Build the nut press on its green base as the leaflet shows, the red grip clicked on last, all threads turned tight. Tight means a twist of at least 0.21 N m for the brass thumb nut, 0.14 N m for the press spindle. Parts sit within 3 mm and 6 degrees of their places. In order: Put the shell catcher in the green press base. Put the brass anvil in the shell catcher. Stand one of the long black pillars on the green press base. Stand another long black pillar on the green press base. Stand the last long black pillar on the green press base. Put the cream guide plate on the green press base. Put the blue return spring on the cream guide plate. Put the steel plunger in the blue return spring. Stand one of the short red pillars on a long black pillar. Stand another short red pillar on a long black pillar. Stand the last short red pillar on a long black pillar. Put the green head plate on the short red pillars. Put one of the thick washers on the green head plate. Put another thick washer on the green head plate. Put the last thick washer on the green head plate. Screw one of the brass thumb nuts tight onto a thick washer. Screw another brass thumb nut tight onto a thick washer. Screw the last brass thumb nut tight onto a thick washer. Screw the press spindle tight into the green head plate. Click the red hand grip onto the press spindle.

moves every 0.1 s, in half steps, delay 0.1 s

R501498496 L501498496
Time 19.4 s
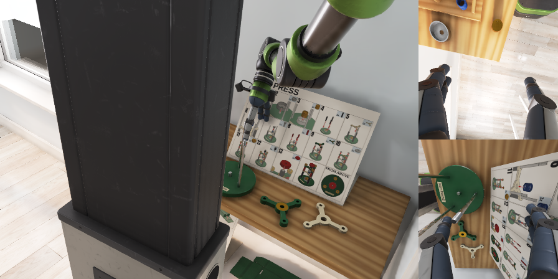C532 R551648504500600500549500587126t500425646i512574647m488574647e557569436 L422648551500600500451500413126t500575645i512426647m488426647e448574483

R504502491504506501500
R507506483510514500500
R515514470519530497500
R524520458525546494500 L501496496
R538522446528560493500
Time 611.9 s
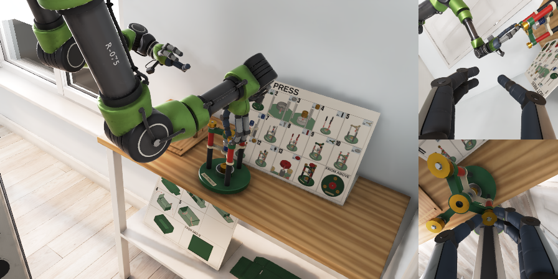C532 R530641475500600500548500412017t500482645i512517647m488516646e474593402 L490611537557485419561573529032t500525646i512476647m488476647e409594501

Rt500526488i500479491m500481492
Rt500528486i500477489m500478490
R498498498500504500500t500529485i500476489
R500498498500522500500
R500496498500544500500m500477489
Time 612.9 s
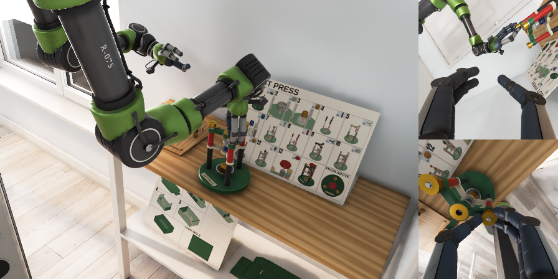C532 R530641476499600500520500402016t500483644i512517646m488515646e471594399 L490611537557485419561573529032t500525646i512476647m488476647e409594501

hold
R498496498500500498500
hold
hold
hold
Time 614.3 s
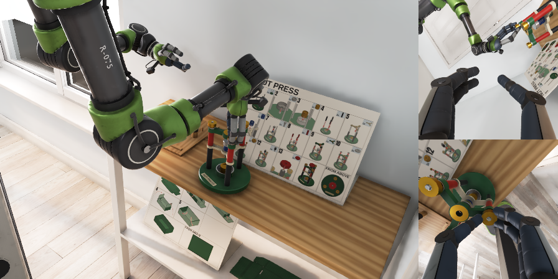C532 R530641476500600500516500401016t500483645i512517646m488515646e470595399 L490611537557485419561573529032t500525646i512476647m488476647e409594501

R498494498502546500500
R498494498502530500500
hold
hold
hold
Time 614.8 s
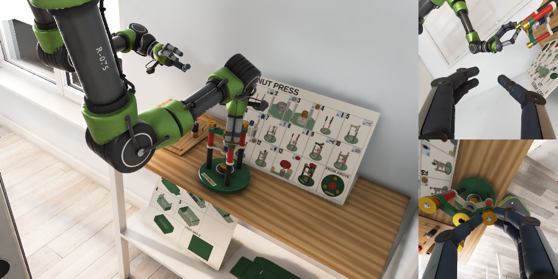C532 R530641476500600500487500401016t500483645i512517646m488515646e467595397 L490611537557485419561573529032t500525646i512476647m488476647e409594500

hold
R498494498500524500500t500528486i500475488
R499494496500546500500
R498494498500554500500
R498494498500548498500
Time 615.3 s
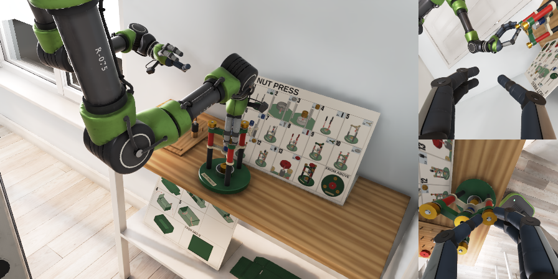C532 R530641476499600500473500404016t500483645i512517646m488515646e466595396 L490611537557485419561573529032t500525646i512476647m488476647e409594500

R498494498500530498500
hold
hold
hold
hold
R498494498500514500500
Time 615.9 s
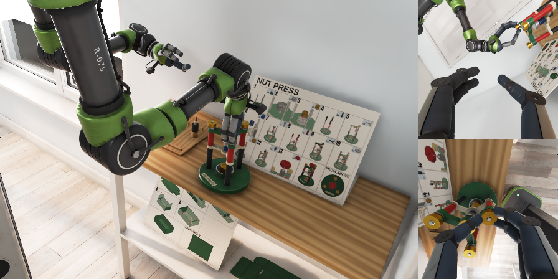C532 R530641476500600500457500410016t500483645i512517646m488515646e465596395 L490611537557485419561573529032t500525646i512476647m488476647e409594501

R498494498500522500500
R498494498500522500500
hold
hold
hold
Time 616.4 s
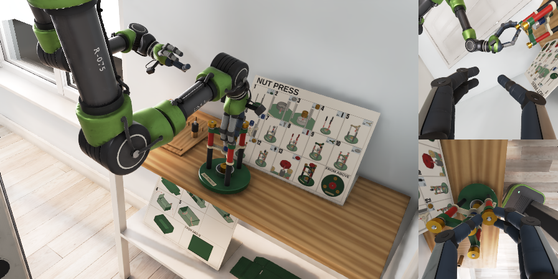C532 R530641476500600500449500414016t500483645i512517646m488515646e464596396 L490611537557485419561573529032t500525646i512476647m488476647e409594501

hold
R499494496502496500500t500515494i500487495m500488495
R499494496502486500500t500501500i500499500m500499500
R498494498500452500500t500499500i500501500m500501500
R498496498500418500500t500498500i500503500m500503500
R498498498500392500500t500497499i500503499m500504499
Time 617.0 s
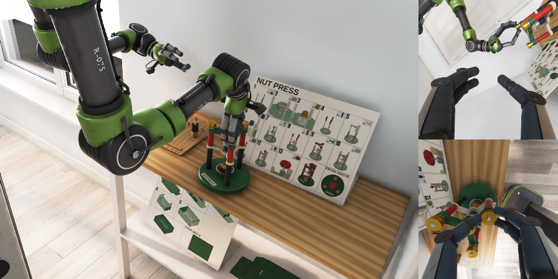C532 R530641475500600500462500408021t500480645i512519647m488517646e466595396 L490611537557485419561573529032t500525646i512476647m488476647e409594501

R498498498502382500500t500496500i500505500m500506500
R498500498502378500500t500495500i500504500
R498498500502382500500
R498498498502414500500t500499500m500502500
hold
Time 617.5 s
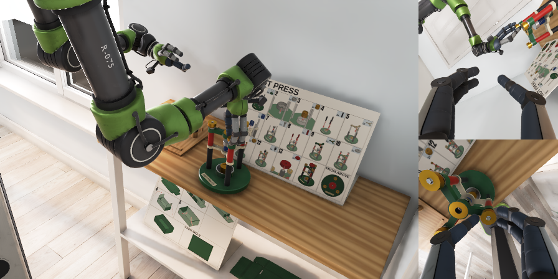C532 R530641475500600500534499406031t500475645i512523647m488522646e472594400 L490611537557485419561573529032t500525646i512476647m488476647e409594501

R498498498
hold
hold
hold
R500498498
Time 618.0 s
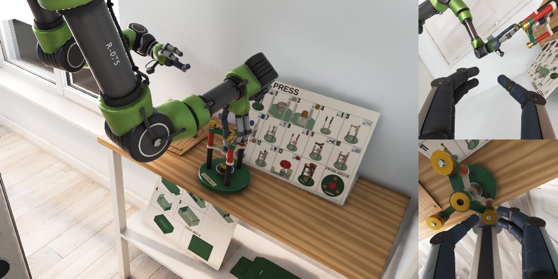C532 R529641475500600500553500415031t500475645i512524647m488523646e475593402 L490611537557485419561573529032t500525646i512476647m488476647e409594501

hold
R500500498
R500500498
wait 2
Rt500503500i500496500m500497500
Rt500504500i500495500m500496500
Rt500504500i500495500
Rt500504500i500495500m500496500
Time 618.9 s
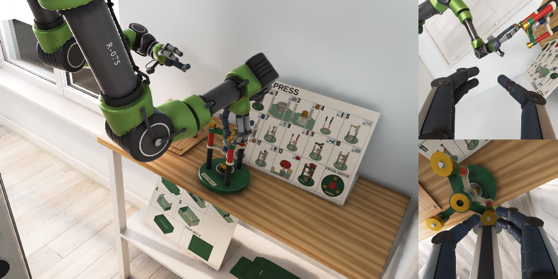C532 R530641475500600500553500415026t500478645i512520647m488521646e475593403 L490611537557485419561573529032t500525646i512476647m488476647e409594501

Rt500504500i500495500m500496500
Rt500504500i500495500m500496500
Rt500501500i500499500m500500501
Rt500511495i500491496m500492497
Rt500522489i500482492m500483493
Rt500529484i500476489m500477489
R498498498500502500500m500478490
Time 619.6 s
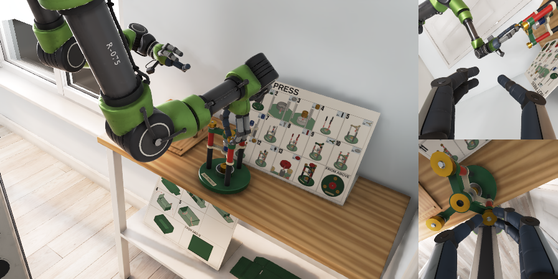C532 R530641476500600500553500415016t500483644i512516646m488517646e475593403 L490611537557485419561573529032t500525646i512476647m488476647e409594501

R501498496500516500500t500527486
R501496496500530500500
R501496496500538500500
R499496496500538500500
R499498496502526500500
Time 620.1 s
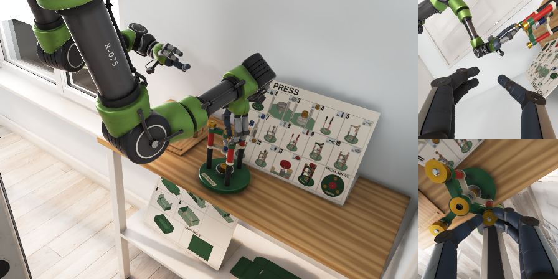C532 R530641476500600500539500408015t500483644i512515646m488517646e474593401 L490611537557485419561573529032t500525646i512476647m488476647e409594501

R499498496502516500500
hold
hold
R499496496500502500500
hold
R499496496500510500500
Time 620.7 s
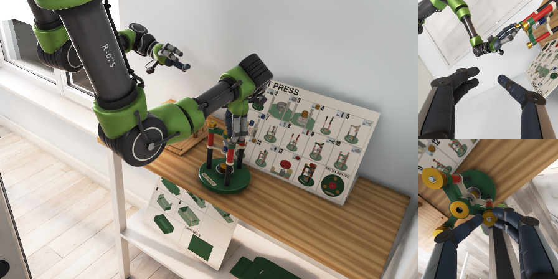C532 R530641476500600500532500405015t500483644i512515646m488517646e472594400 L490611537557485419561573529032t500525646i512476647m488476647e409594501

R499498496500524500500
R499498496500536500500
R499498496500542500500
R499496496502534500500
R499496496502522500500
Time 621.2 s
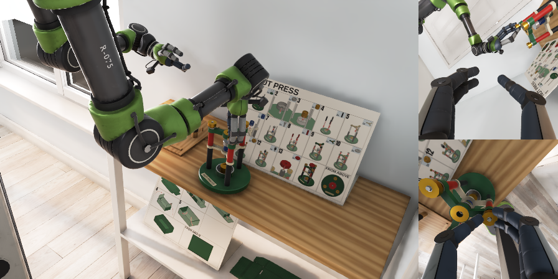C532 R530641476500600500514500401015t500483644i512515646m488517646e470594399 L490611537557485419561573529032t500525646i512476647m488476647e409594501

hold
R499498496500506500500
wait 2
Rt500520491i500483493m500482493
Rt500507497i500494498m500494498
Rt500499500i500501500m500501500
Rt500498500i500502500m500502500
